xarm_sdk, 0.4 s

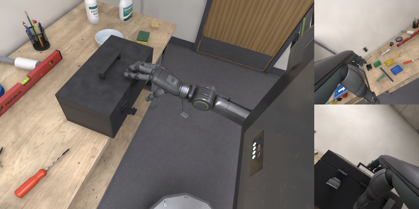R 460 -340 1051, 78 -2 -62, 62 0 78, 114, tips 18 -13 147, 25 124 148, 5 125 149, -15 125 145, -33 123 122. L 442 407 1530, 0 0 -100, -100 0 0, 114, tips 18 13 147, 25 -124 148, 5 -124 149, -15 -125 145, -33 -123 122. Camera 269 130 1610, 14 -59 -79, -93 -35 10
right.set_servo_cartesian([459.9, -340.2, 1050.6, 128.6, 0.6, 88.8])
right.set_gripper_position(850)
right.move_thumb(18.0, -13.3, 146.8)
right.move_index(25.1, 124.2, 148.4)
right.move_middle(4.7, 124.7, 149.1)
right.move_ring(-14.9, 125.2, 144.7)
right.move_little(-33.4, 123.0, 122.4)
left.set_servo_cartesian([442.2, 407.0, 1530.3, 179.9, 0.0, -90.0])
left.set_gripper_position(850)
left.move_thumb(17.9, 12.6, 147.0)
left.move_index(25.1, -124.1, 148.4)
left.move_middle(4.8, -124.5, 149.1)
left.move_ring(-14.9, -125.1, 144.7)
left.move_little(-33.4, -123.0, 122.4)

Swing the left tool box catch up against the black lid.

right.set_servo_cartesian([463.2, -282.6, 1036.6, 128.8, 0.4, 94.4])
right.move_thumb(17.7, -12.6, 147.0)
right.move_index(25.1, 124.1, 148.4)
right.move_middle(4.7, 124.6, 149.1)
right.move_ring(-14.9, 125.1, 144.7)
right.move_little(-33.4, 122.9, 122.4)
left.set_servo_cartesian([442.5, 407.1, 1530.2, 179.9, 0.1, -90.0])
